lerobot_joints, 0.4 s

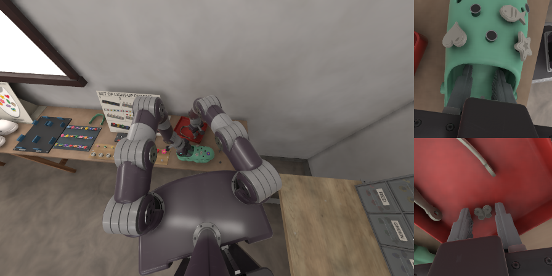R joints -15 82 1 66 0 30 -14, 532 -61 27, 0 0 -100, 48 -88 0, 34. L joints -15 69 7 102 -96 -25 4, 376 7 51, -13 -40 -91, -95 30 0, 30. Torso joints 819. Base. Head -13 61. Camera 8 -14 897, 47 -11 -87, -23 -97 0
{"right_j1.pos": -15.1, "right_j2.pos": 82.2, "right_j3.pos": 1.1, "right_j4.pos": 66.2, "right_j5.pos": 0.3, "right_j6.pos": 30.1, "right_j7.pos": -13.6, "right_grip.pos": 37, "left_j1.pos": -15.1, "left_j2.pos": 69.1, "left_j3.pos": 6.7, "left_j4.pos": 102.3, "left_j5.pos": -96.4, "left_j6.pos": -25.1, "left_j7.pos": 4.2, "left_grip.pos": 32, "t1.pos": 818.6, "forward.pos": 0.0, "left.pos": 0.0, "turn_left.pos": 0.0, "pan.pos": -13.0, "tilt.pos": 60.9}

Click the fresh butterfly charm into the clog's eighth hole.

{"right_j1.pos": -12.8, "right_j2.pos": 72.0, "right_j3.pos": 3.3, "right_j4.pos": 76.0, "right_j5.pos": 0.3, "right_j6.pos": 28.3, "right_j7.pos": -10.2, "right_grip.pos": 37, "left_j1.pos": -15.2, "left_j2.pos": 69.2, "left_j3.pos": 6.7, "left_j4.pos": 102.2, "left_j5.pos": -96.2, "left_j6.pos": -25.1, "left_j7.pos": 4.0, "left_grip.pos": 32, "t1.pos": 818.4, "forward.pos": 0.0, "left.pos": -0.1, "turn_left.pos": 0.0, "pan.pos": -13.1, "tilt.pos": 60.9}
